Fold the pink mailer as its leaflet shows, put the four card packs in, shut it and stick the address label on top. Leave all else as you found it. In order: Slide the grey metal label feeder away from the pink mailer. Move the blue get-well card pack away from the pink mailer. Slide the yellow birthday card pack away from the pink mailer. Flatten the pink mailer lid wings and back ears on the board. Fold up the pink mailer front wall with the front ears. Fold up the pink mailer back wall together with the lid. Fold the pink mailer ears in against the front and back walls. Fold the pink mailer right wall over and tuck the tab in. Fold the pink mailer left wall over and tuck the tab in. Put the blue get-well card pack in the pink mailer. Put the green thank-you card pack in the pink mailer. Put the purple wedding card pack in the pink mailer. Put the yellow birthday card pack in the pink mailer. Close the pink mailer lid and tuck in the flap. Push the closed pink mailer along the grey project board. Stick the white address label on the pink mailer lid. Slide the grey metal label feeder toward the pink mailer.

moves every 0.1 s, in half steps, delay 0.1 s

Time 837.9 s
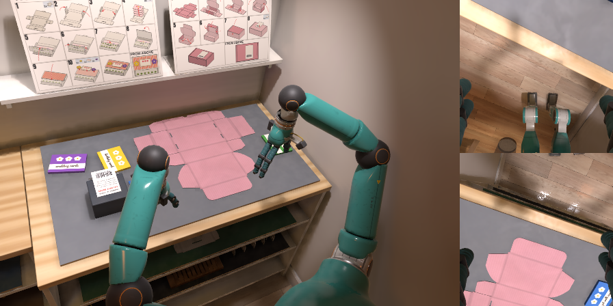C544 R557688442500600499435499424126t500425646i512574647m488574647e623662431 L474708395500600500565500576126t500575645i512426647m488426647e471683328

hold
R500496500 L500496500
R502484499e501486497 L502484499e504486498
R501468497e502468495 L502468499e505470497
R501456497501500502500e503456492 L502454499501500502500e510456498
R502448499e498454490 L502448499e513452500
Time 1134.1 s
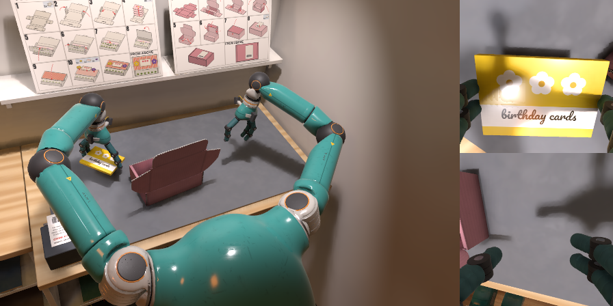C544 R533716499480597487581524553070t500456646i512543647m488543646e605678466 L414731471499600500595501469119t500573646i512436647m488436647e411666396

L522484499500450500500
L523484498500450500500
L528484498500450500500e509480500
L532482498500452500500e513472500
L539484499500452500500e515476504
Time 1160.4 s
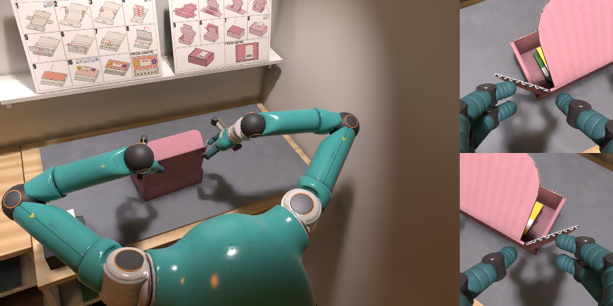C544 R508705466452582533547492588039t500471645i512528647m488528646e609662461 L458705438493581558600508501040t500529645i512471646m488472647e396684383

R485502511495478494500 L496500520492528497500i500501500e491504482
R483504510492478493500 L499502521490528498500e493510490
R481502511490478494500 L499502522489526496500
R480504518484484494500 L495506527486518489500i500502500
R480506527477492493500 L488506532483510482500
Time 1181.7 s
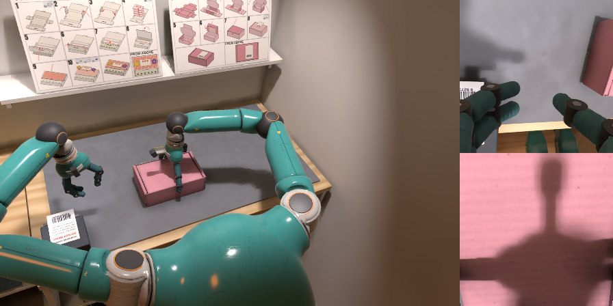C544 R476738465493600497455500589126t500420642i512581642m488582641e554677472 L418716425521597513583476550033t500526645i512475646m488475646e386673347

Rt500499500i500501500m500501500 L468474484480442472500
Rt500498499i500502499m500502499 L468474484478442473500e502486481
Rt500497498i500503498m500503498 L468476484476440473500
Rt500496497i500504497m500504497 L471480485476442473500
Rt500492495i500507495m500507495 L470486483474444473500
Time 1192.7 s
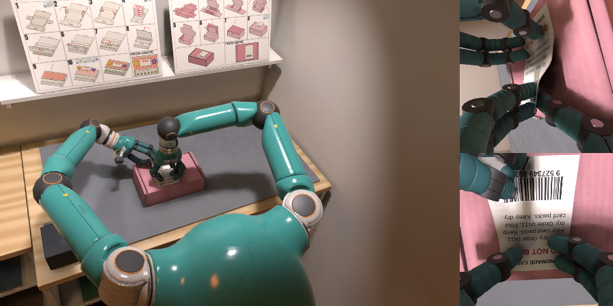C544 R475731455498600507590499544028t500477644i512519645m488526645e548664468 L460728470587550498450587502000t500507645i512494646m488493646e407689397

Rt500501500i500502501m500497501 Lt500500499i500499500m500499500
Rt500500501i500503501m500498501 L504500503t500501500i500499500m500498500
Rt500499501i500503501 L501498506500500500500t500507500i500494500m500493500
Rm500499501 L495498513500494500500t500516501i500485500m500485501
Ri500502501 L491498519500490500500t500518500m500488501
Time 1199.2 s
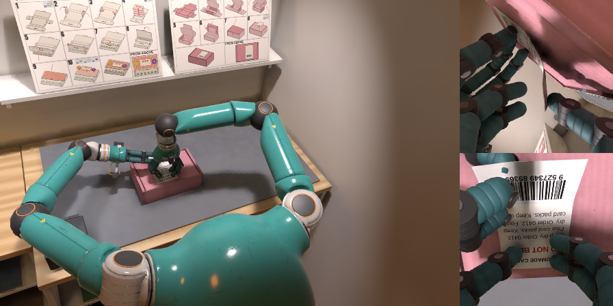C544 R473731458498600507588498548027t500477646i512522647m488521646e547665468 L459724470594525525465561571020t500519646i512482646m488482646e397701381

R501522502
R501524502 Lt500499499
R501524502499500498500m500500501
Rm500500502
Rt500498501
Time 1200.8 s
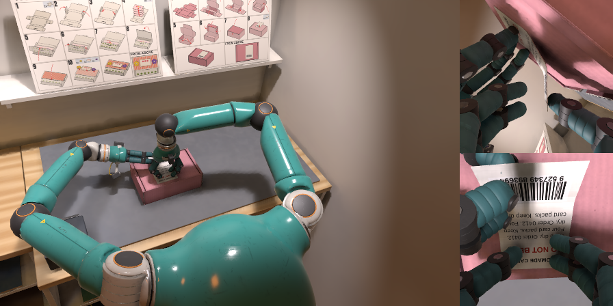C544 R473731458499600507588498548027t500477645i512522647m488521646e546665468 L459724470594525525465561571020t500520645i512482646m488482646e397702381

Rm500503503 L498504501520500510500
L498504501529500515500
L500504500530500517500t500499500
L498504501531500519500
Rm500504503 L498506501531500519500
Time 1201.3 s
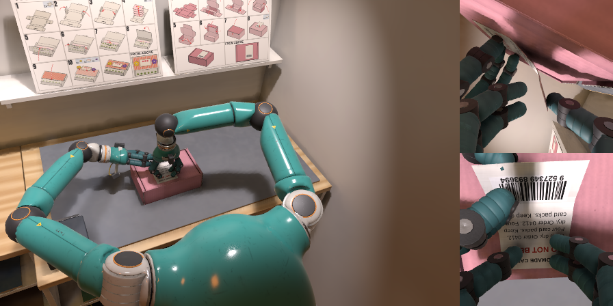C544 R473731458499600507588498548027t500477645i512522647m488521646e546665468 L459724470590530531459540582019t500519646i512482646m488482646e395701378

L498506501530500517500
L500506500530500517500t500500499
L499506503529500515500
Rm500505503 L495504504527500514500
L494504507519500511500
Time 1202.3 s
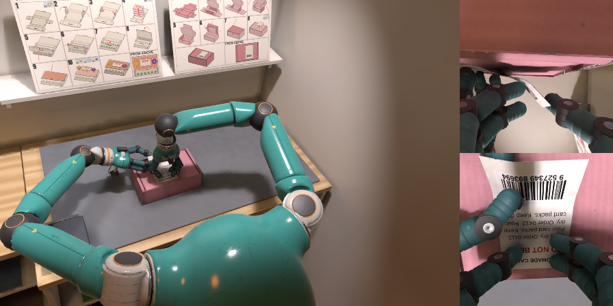C544 R473731458499600507588498548027t500477645i512522647m488521646e546665468 L458727472584535542455500590018t500516645i512480647m488482646e393703374

hold
Rm500506503 L499500503500500500500t500501501i500501500
Rt500497502m500506503
Lt500499500
Rm500507503
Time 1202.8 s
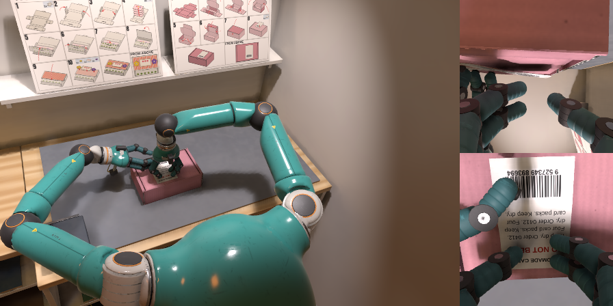C544 R473731458499600507588498548027t500477646i512522647m488522646e546665468 L457726473584534543455500589020t500520646i512482647m488482646e393703374

Rt500497501 L501502502
hold
Rt500496501
hold
hold
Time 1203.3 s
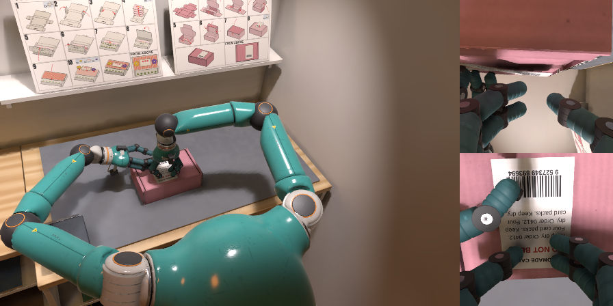C544 R473731458498600507588498548027t500478646i512522647m488522646e546665468 L457726473584534543455500589020t500519646i512482647m488482646e393703374

Rt500496501 L478482491t500505500i500495500m500495501
R503524501 L456462477501502502500t500504500i500496500
R501518506494500496500t500495501 L447456458503510512500t500512500i500488500m500488501
R497510512488500493500 L455462446507520519500t500503500i500497500m500497500e483452473
R491510524490502494500 L458470440507528525500t500509500i500490500m500490500
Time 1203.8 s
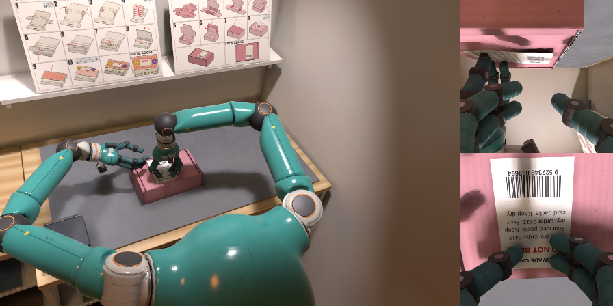C544 R473731459500600504587498548028t500477646i512522647m488522647e546666468 L449719466584538539459496591034t500527646i512475647m488475647e391698370

R486510531m500507502 L463478436508534532500t500514500i500485500m500485500
R483510534 L467480434509536533500t500522500i500477500m500477500
R484510536t500499500m500504501 L467482434511536532500t500526499i500473499m500473499
R482508537t500500499m500502500 L461484428510540535500t500528499i500472499m500472499
R482508537t500501499m500501500 L458484420512542539500t500528499i500472499m500476500
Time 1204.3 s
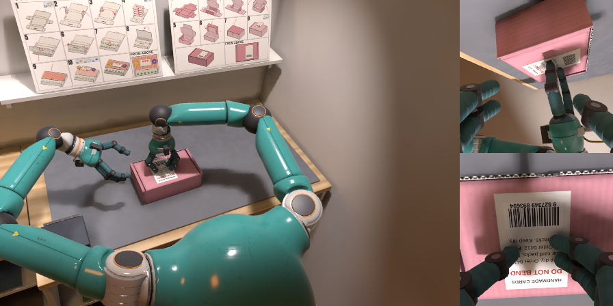C544 R469731466502600500588498548034t500474646i512522647m488527648e542668467 L439713447578560518493479598083t500551646i512450647m488450647e388687363

R481506535t500502500m500499500 L454488416513546542500t500525497i500472495m500475496
R484504532t500503500m500498500 L453496414512548545500t500517497m500480495
R486504527 L453502418511544543500t500510496m500487495
R488506521m500498500 L453506425512542539500t500507497
R487506510m500498499 L455508428511540537500
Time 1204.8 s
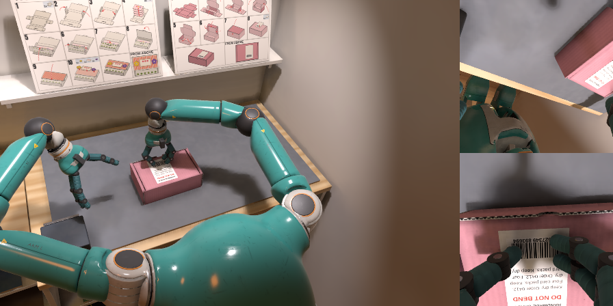C544 R464731474502600501588498548030t500476646i512522647m488525648e537670465 L426712424553585500541474588126t500581642i512419643m488419643e386678353

R486506498m500498499 L458510429509540538500t500502499
R492506484m500497499 L458510429511538537500t500499500
R503506470 L458510429510538535500
R515504462 L458510429510538535500
R521504459t500497501 L461512432510536535500
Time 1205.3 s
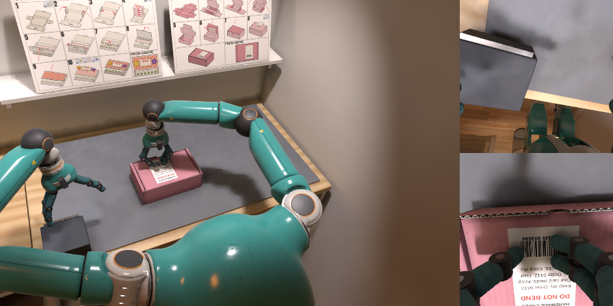C544 R463731471502600501588498548026t500479645i512522647m488522646e536670465 L413715405520598496576487564126t500583641i512418643m488418642e387671337

R522504457e520486506 L469516444509530529500
R522504457 L477522460505522520500
R522504458 L486524480502510510500
R522504463t500497501 L495526494
R520504466m500501500 L500526500500500500500
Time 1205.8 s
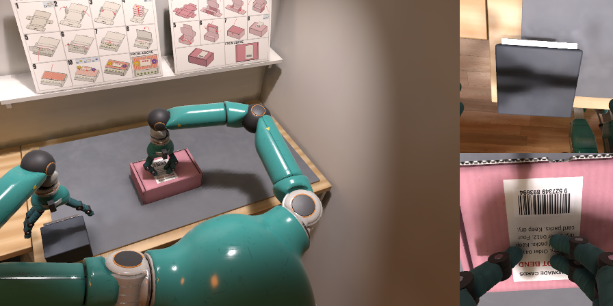C544 R469731460502600501588498548027t500477645i512522647m488521646e541667466 L406720394500600501589500546126t500583641i512418643m488418642e391665321

R518506472 L500524500
R517508485 L500514500
R520510500499498498500
R525510510
R526510519t500501500
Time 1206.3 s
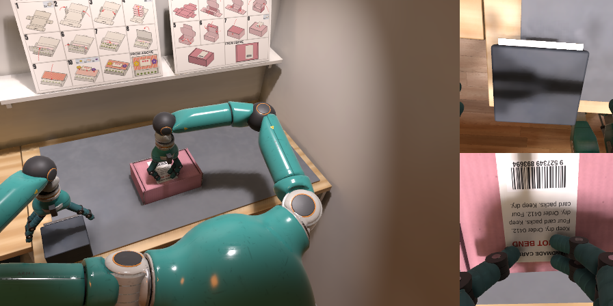C544 R473731456501600501588499548032t500473646i512522647m488522646e545666468 L406724394500600501589499546126t500583641i512418643m488418642e391665320

R510510531t500503500
R493510541t500505499
R481510544
R479508545t500503500
R479506545
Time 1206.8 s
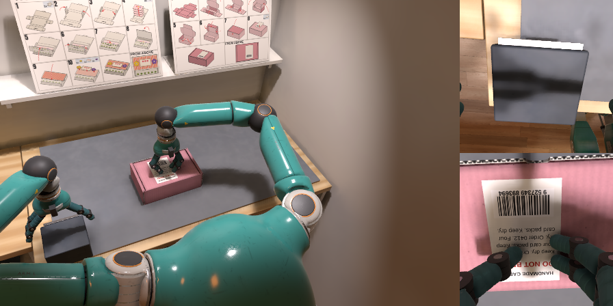C544 R472731465501600500587499548027t500477645i512522647m488522646e546668468 L406724394500600501589500547126t500583641i512418643m488418642e391665320

R478506543
R481504540
R484502536
R487504528
R489506519t500499500
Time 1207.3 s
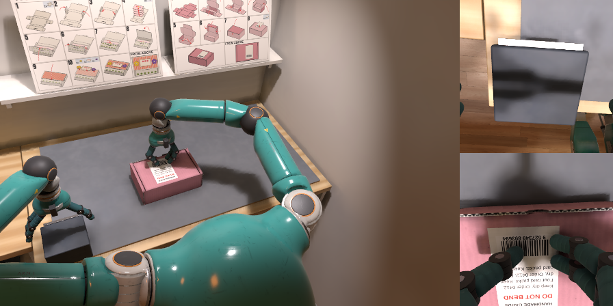C544 R467731475502600500587498548027t500478646i512522647m488522646e540670467 L406724394500600501589500547126t500583641i512418643m488418642e391665320

R494506511
hold
R501506502t500498500
Rt500498501
Rt500497501
hold
R500506500 L500504500t500498501i500502501m500503502
R494506496t500497501 L504522500t500496502i500505502m500502501
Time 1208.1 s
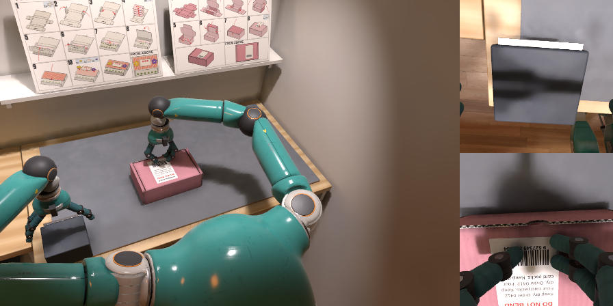C544 R466731477501600501587498548027t500478645i512522647m488522646e539671466 L407724394500600501589499547126t500583641i512418643m488418642e391665320

R488508493 L506538499500502500500i500506503m500503502
R484510490t500496501 L504544500t500496503i500505503m500505503
R483510488t500495502 L502542499t500497502i500503502
R489512485m500498501 L502538499t500497502i500502501m500504502
R496510482t500494502 L500532500t500492503i500508503m500507503
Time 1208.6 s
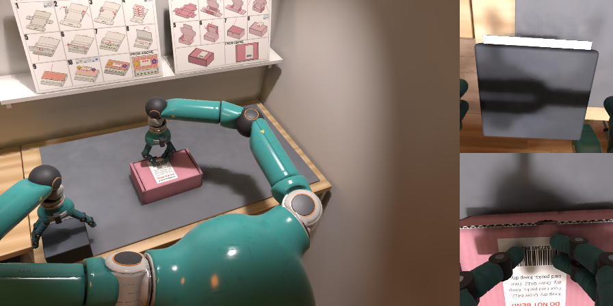C544 R463732475502600501588498548027t500479645i512522647m488524646e536671465 L408733394500600500589500546126t500578644i512424646m488423645e390667321

R504510476 L498518501t500498501i500504501m500504501
R510510473t500494502m500498500 Lt500491500i500511500m500511500
R514510473t500494502 Lt500491500i500500499m500512500
R516510473m500499500 Lt500490500i500497500m500511500
R518510472e515490504 Lt500491499i500495500m500498500
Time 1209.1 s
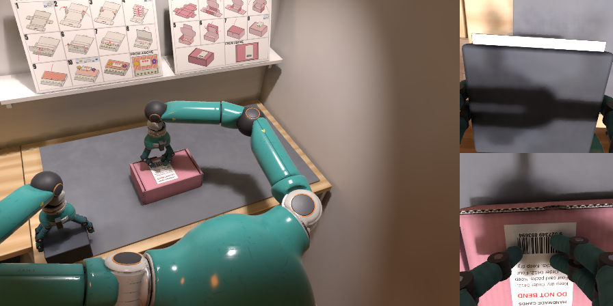C544 R464731470501600501588498548028t500477646i512522647m488521647e538670466 L407737393500600500589500546119t500568646i512432647m488433646e390667321

R520510473 Lt500492503i500512502m500511503
R519510474t500497501m500501500 Lt500479505i500525504m500522504
R518506476 Lt500468504i500532503m500534503
R511494481t500499501 Lt500466503i500526503
R511476490t500495500i500505500m500505500 Lt500465502
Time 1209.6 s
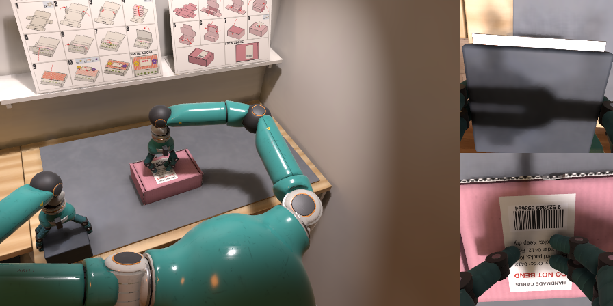C544 R468731464501600501588499548030t500474646i512522647m488521647e542667467 L407737393501600501589499546114t500566647i512434647m488434647e390667321

R519448502t500488499i500513500m500513500
R536432512498500501500t500482499i500521500m500521500
R563448526498500505500t500478499i500526500m500526500 Lt500466502i500526503
R587472539495500509500t500477500i500526500m500527500
R596490545494500510500
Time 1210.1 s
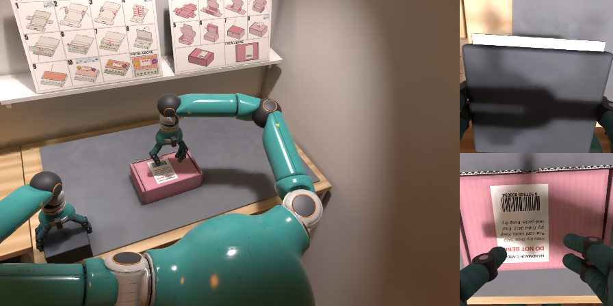C544 R477719466500600500588500548065t500457646i512540647m488539647e551662468 L408737393501600501589499546114t500565647i512434647m488434646e390667321

R597494547493500508500t500491499
R596496545494502507500t500497499e606504501 L501500502499500503500
R595496546495502509500e607502492
R595498546494500510500e602510487
R597498547494500510500e597510481
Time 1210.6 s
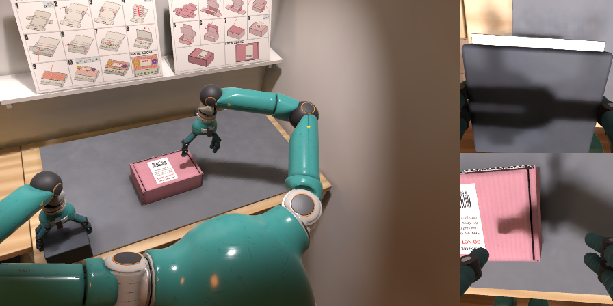C544 R502717478491599495588511547099t500442645i512557647m488558647e582663470 L408737393501600501589499546114t500565647i512434647m488434646e390667321

R597498547495500509500
R597498547495500509500
R596496545494500510500
R589498544494500507500
R555500527497500504500
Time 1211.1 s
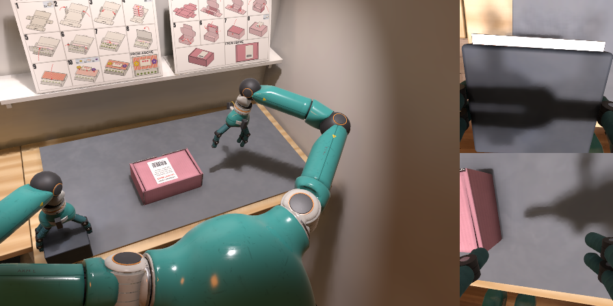C544 R528716490481598490586522546099t500441645i512557647m488558647e606666463 L408737393501600501589499546114t500565647i512434647m488434646e390667321

R519500509
Lm500533503
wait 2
L500498500
L503494501
L506494508
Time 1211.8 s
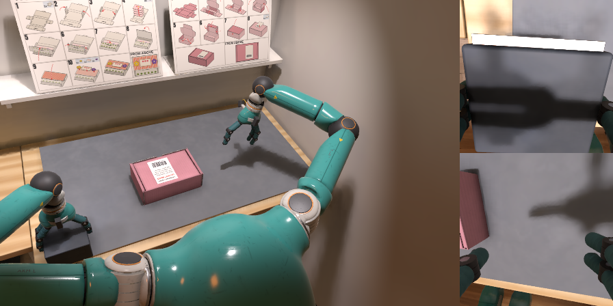C544 R535716493479597489585524546099t500441645i512558647m488558647e611667461 L408737393501600501589499546114t500565647i512434647m488434646e390667321

L509494518
L514494531
L518494542e485520549
L521494554
L521494559
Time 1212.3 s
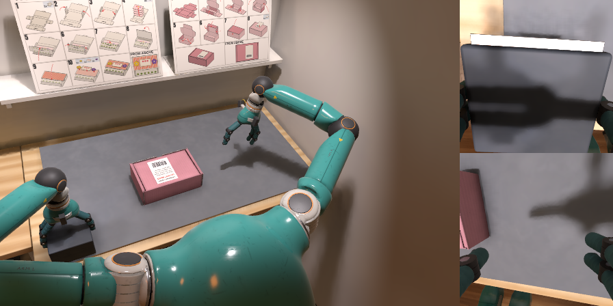C544 R535716493479597489586524546099t500441645i512558647m488558647e610667461 L410737397501600500589499546114t500564647i512433647m488433646e388670326

R501502502 L522494560501500502500
L522494560
L522494560
L524494560
L524494560
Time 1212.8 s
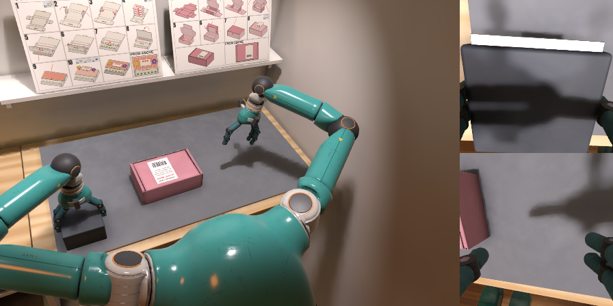C544 R535716493479597489586524546099t500441645i512558647m488558647e610666461 L415737411501600500589499545114t500564647i512433647m488433646e385678342

L524494561
L524494561
L524494560501500502500
L522494560
L522494560e516506563
